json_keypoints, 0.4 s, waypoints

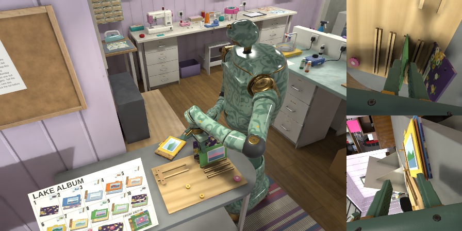R 409 88 58, 86 47 -18, -12 -15 -98, 42. L 368 296 122, -18 9 -98, 24 -96 -13, 14. Base. Camera 566 1094 936, -7 -81 -59, -99 13 -7
{"right": {"points": [305.8, 31.8, 79.3, 413.3, 93.1, 88.1, 405.5, 83.8, 26.9]}, "left": {"points": [389.4, 285.5, 239.9, 372.4, 279.6, 120.1, 364.4, 312.3, 124.4]}, "base": [0.0, 0.0, 0.000]}

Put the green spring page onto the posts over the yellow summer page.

{"right": {"points": [305.8, 31.8, 78.9, 413.2, 93.0, 88.1, 405.6, 83.7, 26.9]}, "left": {"points": [387.7, 286.2, 230.9, 370.9, 280.2, 111.0, 362.9, 313.0, 115.3]}, "base": [0.1, -0.1, 0.001]}
